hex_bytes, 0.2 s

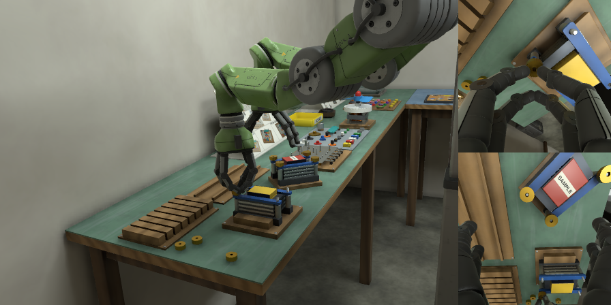R 98 314 1166, 0 100 0, 86 0 -50, 126, tips 18 -80 143, 18 80 143, -18 80 143, -18 -80 143. L -4 362 932, 2 100 -8, 97 0 25, 8, tips 18 10 147, 18 -14 146, -18 -5 145, -18 5 145. Base. Camera 464, -2 28 96, 100 7 0

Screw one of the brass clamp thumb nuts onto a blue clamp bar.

80080080080080080000080080080080080080080080080080080080081E79B7FF88F801D95FFF800800800800800800800800800800800800800800800
